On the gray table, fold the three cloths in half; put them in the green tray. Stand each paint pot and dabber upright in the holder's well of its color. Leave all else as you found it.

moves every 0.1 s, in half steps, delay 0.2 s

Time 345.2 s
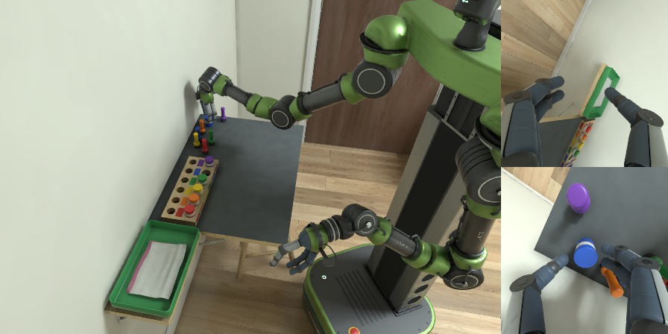C543 R453748595500600500547500412047t500467645i512532646m488532646e534701535 L523721387433571477433429477060t500539645i512462646m488462647e649732391

hold
hold
hold
hold
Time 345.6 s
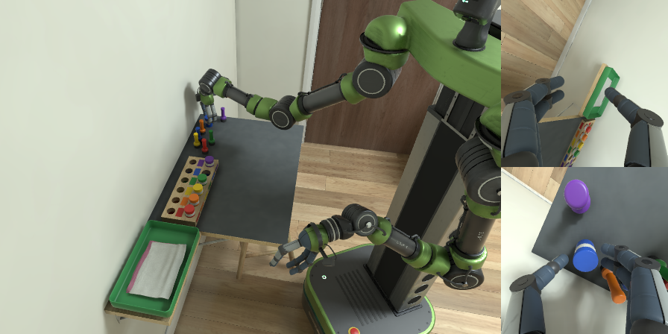C543 R453750595501600500547500412047t500467645i512532646m488532646e535701535 L523721387433571477433429477060t500539645i512462646m488462647e649732391

Rt500505500i500495500m500495500
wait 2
Rt500504500i500495500m500495500
Rt500504500i500496500m500495500
Rt500504500i500496500
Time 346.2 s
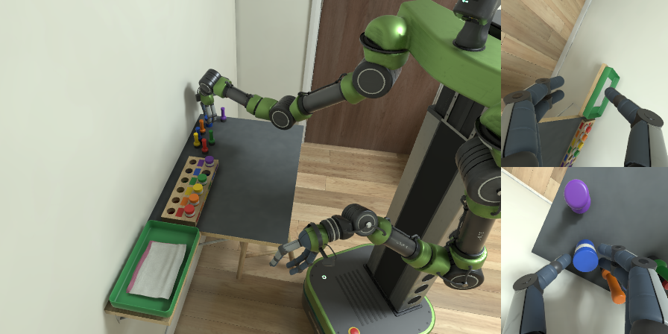C543 R453750595500600500547500412038t500472645i512527646m488527646e535701535 L523721387433571477433429477060t500539645i512462646m488462647e649732391

Rt500504500i500496500m500495500
Rt500504500i500496500m500495500
Rt500499500i500496500m500499500
Rt500502500i500499500m500499500
Rt500506498i500496499m500496499
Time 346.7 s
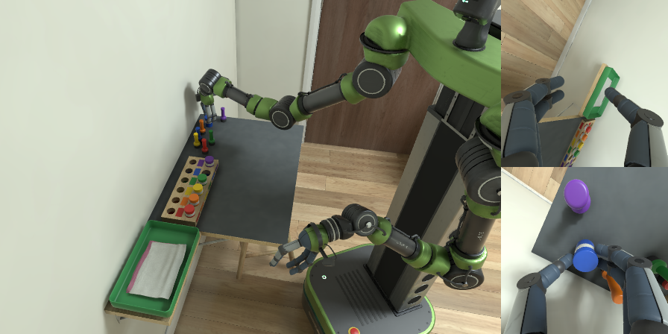C543 R453750595500600500547500412029t500476645i512522647m488522647e535701535 L523721387433571477433429477060t500539645i512462646m488462647e649732391

Rt500511497i500494498m500493498
Rt500511496i500493497m500492497
Rt500511497i500492498m500491498
Rt500510497
